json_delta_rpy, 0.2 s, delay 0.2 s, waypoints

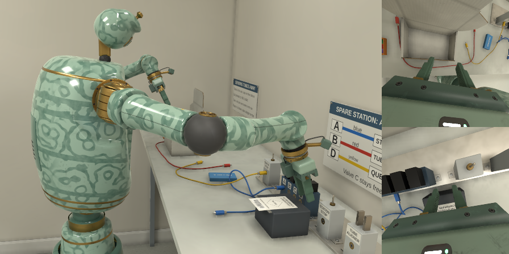R 552 -464 103, 34 -6 -94, -18 -98 0, 33. L 417 360 227, 35 -35 -87, -30 -92 25, 54. Base. Camera -110 -1192 506, 38 90 -23, 93 -38 3

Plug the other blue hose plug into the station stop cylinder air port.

{"right": {"position": {"x": 6.3, "y": -0.4, "z": -36.0}, "rotation": {"roll": -0.2, "pitch": -0.4, "yaw": 0.4}}, "left": {"position": {"x": 0.4, "y": 0.0, "z": -0.1}, "rotation": {"roll": -0.4, "pitch": 0.1, "yaw": -0.2}}, "base": {"forward": -0.1, "left": 0.0, "turn_left": 0.0}}
